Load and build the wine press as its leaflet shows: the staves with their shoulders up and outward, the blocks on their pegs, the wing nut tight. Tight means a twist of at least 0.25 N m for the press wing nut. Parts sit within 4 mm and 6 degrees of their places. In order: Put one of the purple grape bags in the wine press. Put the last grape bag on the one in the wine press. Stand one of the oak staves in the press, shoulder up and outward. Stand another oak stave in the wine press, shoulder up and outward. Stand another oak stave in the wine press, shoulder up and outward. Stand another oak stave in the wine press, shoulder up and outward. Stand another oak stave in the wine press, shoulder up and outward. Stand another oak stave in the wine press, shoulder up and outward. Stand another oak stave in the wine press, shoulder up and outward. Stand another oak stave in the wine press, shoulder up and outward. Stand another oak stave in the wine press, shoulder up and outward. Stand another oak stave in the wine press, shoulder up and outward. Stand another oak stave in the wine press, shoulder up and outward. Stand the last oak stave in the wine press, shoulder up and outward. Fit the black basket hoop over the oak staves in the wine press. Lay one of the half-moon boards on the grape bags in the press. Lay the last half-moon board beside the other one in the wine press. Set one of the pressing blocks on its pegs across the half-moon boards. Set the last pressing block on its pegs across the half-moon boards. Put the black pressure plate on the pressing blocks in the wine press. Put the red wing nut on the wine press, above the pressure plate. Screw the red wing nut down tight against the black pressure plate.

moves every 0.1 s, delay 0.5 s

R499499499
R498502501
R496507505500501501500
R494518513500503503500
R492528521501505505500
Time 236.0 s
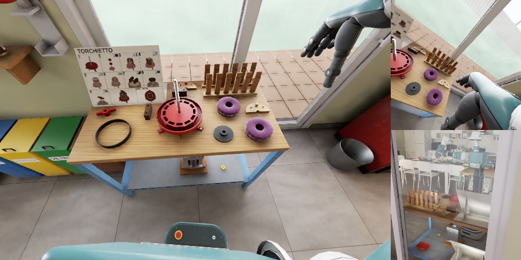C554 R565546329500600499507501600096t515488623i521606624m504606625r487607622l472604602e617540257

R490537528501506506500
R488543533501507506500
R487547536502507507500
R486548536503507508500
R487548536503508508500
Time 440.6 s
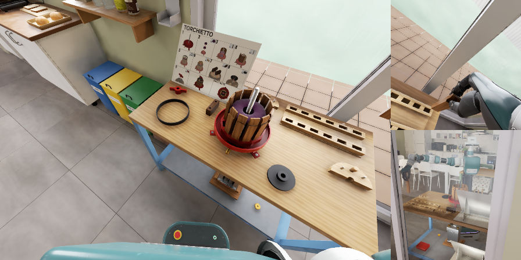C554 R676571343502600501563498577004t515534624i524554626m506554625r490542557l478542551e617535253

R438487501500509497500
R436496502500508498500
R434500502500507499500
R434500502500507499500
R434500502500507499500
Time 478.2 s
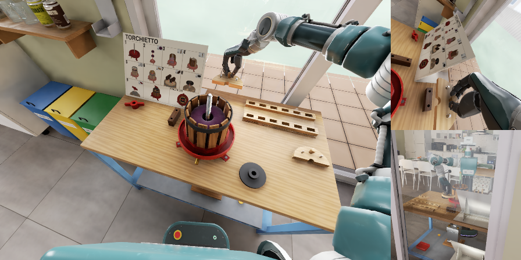C554 R533590390499600500435500576009t515533624i523557626m506557626r490543556l478542551e584530299

R474504451e504484485
R480508459e502488488
R486509471e502494493
R492507482e503502498
R496504492e504505501
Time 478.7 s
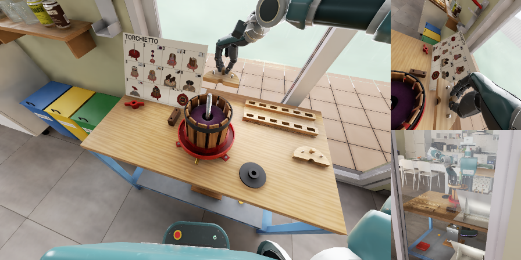C554 R521574368500600500435499576009t515533624i523557626m506557625r490543556l478542551e590515287

hold
hold
hold
R498503496499497501500t500514495m500493497
R498508495497494503500
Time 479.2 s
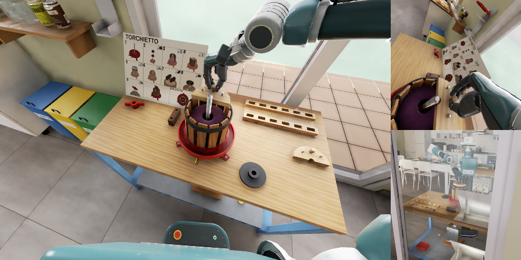C554 R512578350500600500435500576009t515533624i523557626m506557625r490543556l478542551e591509282

R498514496
R499517498
R498519498
R498519498
R499516498
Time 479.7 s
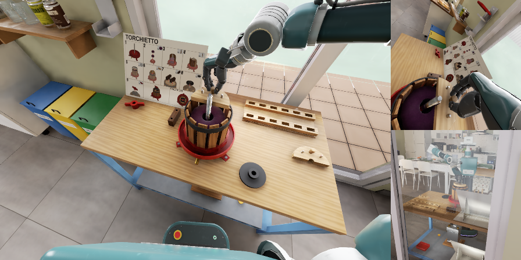C554 R512579349499600499434500575009t515533624i523557626m506557625r490543556l478542551e592511282

R499511498
R499505499
hold
hold
hold
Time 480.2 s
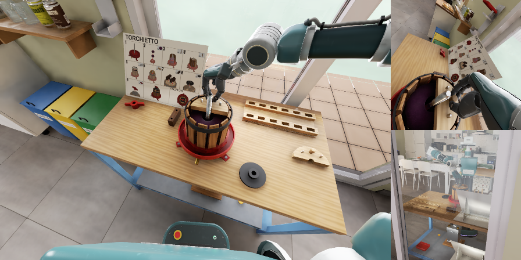C554 R511588348497600497431500572009t515534624i523558626m506558626r490543556l478542551e593516285

hold
hold
R499500500
hold
R499500499
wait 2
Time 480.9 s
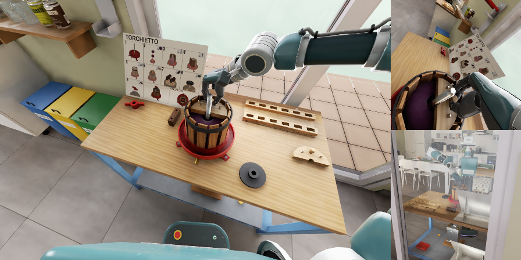C554 R511591348497600497431500572009t515533624i523557626m506558626r490543556l478542551e593517285

R499501499t500507498i499496498m500496498
Rt500501500i500499500m500499500
Rt500499500i500501500m500501500
R499499499t500499500i500502500m500502500
R499494499t500499500i500503500m500503500
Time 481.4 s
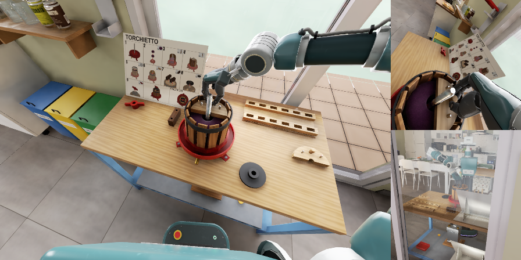C554 R511591348497600497431500572009t515533624i523557626m506558626r490543556l478542551e593517285

R499486499t500498500i500503500m500503500
R498472499t500492500i500510500m500510500r500500503l501498502
R501464498500499500500i500510500r500499504l500499503
R515470494501496500500t500496500i500507500r500498507l501498505
R532486489501493500500l500499503
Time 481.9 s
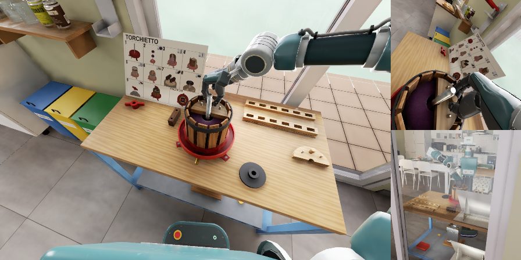C554 R511591348497600497431500572013t515531624i524559626m506559626r490543556l478542551e593517285

R545504486500491500500r500501503e532524473
R550518485500490499500r500500502l500500502e532529471
R551524485500489499500r500500502e530532470
R551525485500489499500r500499503e527533469
R551525485500489499500r500499501l500500502e522531470
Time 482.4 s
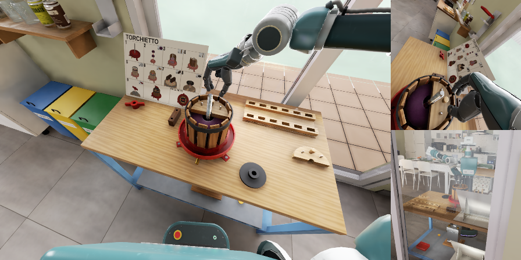C554 R516578347497600498428499570031t515524624i524570626m506569626r490541562l478540555e597516281

R551525484500489499500r500499501e518527470
R551524484500489499500l501500501e515522470
R551524485501489499500
R551524485501489500500l501499501
R552524485500489500500
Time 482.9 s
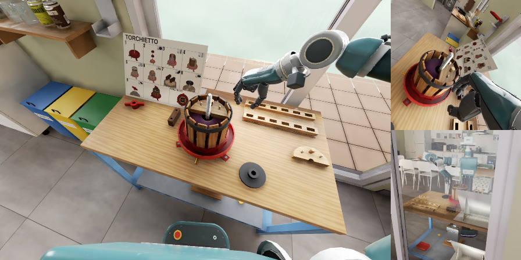C554 R542588340498600498417499556031t515524624i524570626m506570626r490541566l478540558e612530265

R552524485500489499500
R551524484500489499500
R551524484501489499500
R551524485501489499500e500503495
R551524485500489499500
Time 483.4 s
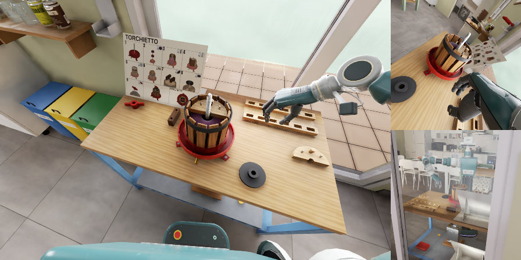C554 R569600332498600499408498538031t515524624i524570626m506570626r490540566l479539560e619542251

R550523486500490499500
R544524486500491499500
R535522489501492499500
R520519493
R507515497
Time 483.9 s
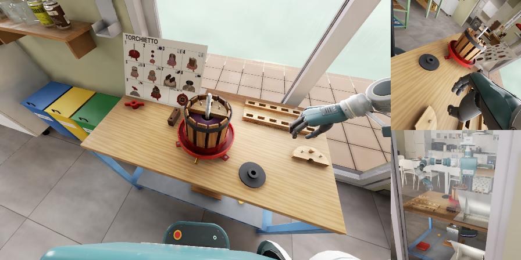C554 R596613324499600500402499520031t515524624i524570626m506570626r490540566l479539560e620548244

R500508499
hold
hold
hold
hold
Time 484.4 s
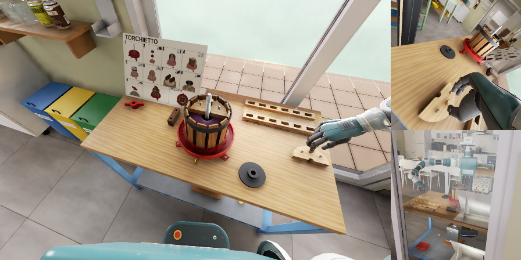C554 R614625319499600500400499507031t515524624i524570626m506570626r490540566l479539560e620550246

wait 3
R500504501t500505500i500494500m500494500
R500509503
R500513503499499500500t500505500i500494500m500494500
R499512501t500505500i500494500m500494500
R499508499t500504500i500494500m500494500
Rt500504500i500493500m500494500
Rt500505500i500493499m500499499
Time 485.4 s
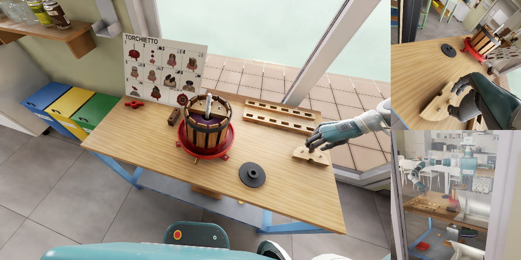C554 R614627319499600500400499507028t515525624i524569626m506568626r490540566l479539560e620550248

Rt500504499i500497499m500498499
R499499499t501509497i499497498m500495497r500501498l500501498
Rt501511496i498496498r500500497l501500497
Rt501510497r500500497l501500497
Rt501510497i499494498m500494498r500500497l501500497
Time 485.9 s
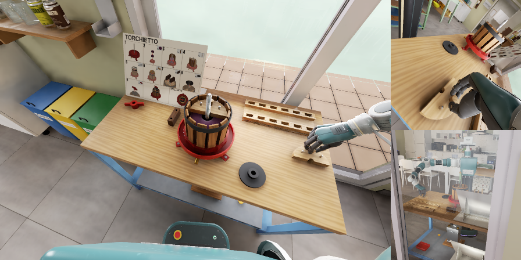C554 R615632320499600499400499507012t515532625i524559626m506559626r490540566l479539560e619551251

Rr500500497
R499498499r500500497l500500498
R499497499r500500497l500500498
R499495499
R498494499r500501497l500501498
R499491499
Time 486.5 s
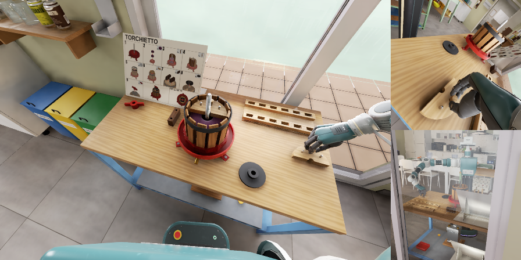C554 R615632320499600499400499507010t515533624i524558625m506558625r490540563l479539556e619551251

R499487499500501500500
R497479499500502500500t501511497r499501499l500501499
R493471499500506500500t501513496i498493498m500493497
R480463499500518500500t501514496r500501499l500501499
R468457499500530500500m500492497r500501499
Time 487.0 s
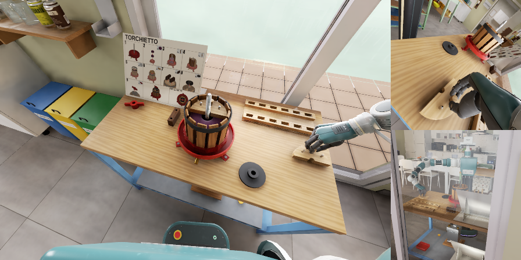C554 R615631320499600499400499506010t515533624i524558625m506558626r491540559l479540553e619551250

R460455498500538500500t501515495r500502499
R457455499500540500500
R458457500500540500500
R459459500500539500500
R460460500500539501500
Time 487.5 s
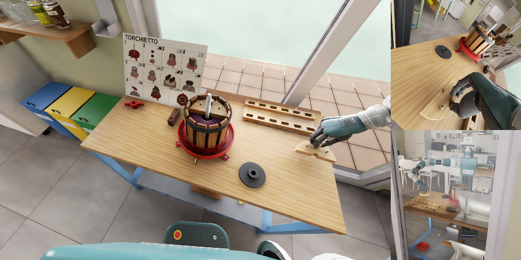C554 R611619320499600499402500518009t515533624i524557626m506558626r490541557l478541552e621550242

R461460500500538501500
R460462500500538501500
R459465499500538501500
R456470500500538500500
R453477500500538500500e496472554
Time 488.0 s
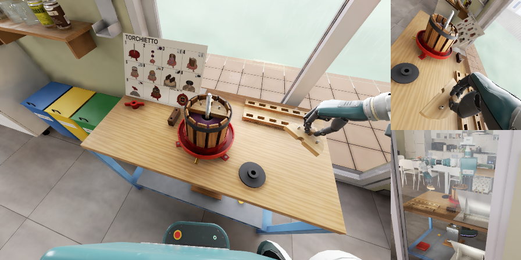C554 R591597321501600499436501576009t515534624i524558626m507558626r490543556l478542551e621553224

R449485501500538501500e487462568
R445492501500539501500e475453579
R442498500499540500500e460451588
R441500500499540500500e444455588
R440500500499540500500e430456579
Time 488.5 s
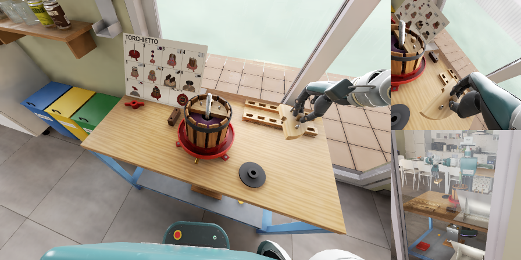C554 R570578321500600500497500600009t515534624i524558626m507558626r490543556l478542551e621548233

R439500500499540500500e419448561
R439499499499541500500e410442541
R439499499499542500500e406444523
R441500500500541500500e408454510
R451503505500534501500e425473505
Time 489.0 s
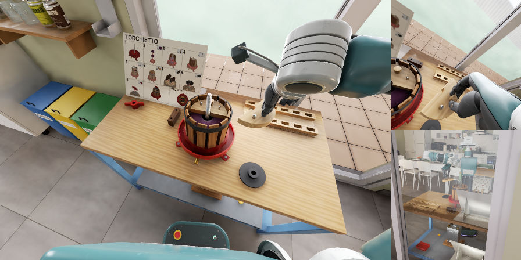C554 R543574321500600500562500579009t515534624i524558626m507558626r490543556l478542551e606526274

R465506511500526501500e450495508
R484509513500514501500
R498509512
R503504506
hold
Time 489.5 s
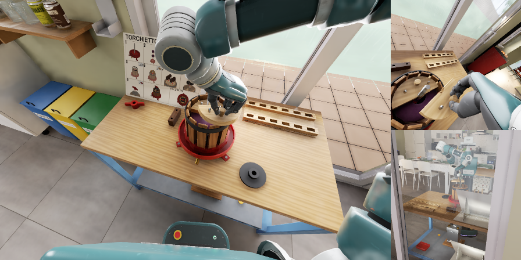C554 R513575322501600499599500517009t515534624i524558626m507558626r490543556l478542551e560499294

R499499499500500500500
R498500499
hold
R499501499501500499500
R501504500504498496500
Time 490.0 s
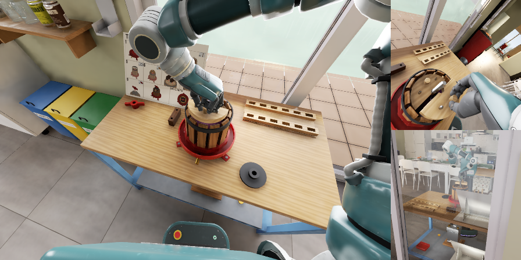C554 R505578327500600499600500493009t515534624i524558626m507558626r490543556l478542551e547498297

R501508501506497494500
R500512500504497495500
R499515499502499498500
R499515498
R499514497
